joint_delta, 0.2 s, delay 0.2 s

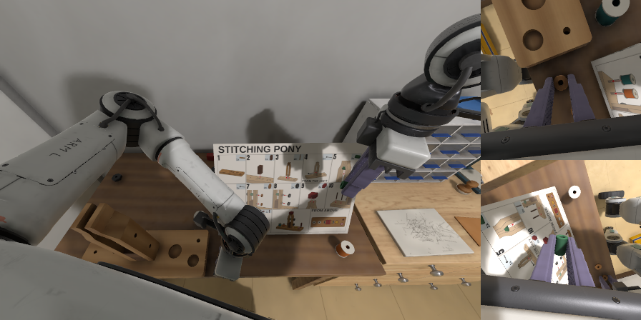R joints 117 41 -105 111 -70 86 -9, 409 -162 251, 0 0 -100, -97 24 -1, 18. L joints 86 14 -117 124 -103 83 26, 251 104 20, -1 26 -97, 100 5 0, 24. Torso joints 390. Base. Head 15 47. Camera 147 21 559, 66 18 -73, 26 -97 0

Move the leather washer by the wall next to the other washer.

R500500500500500500500482 L494499496494494497503526 B500500500 E500500
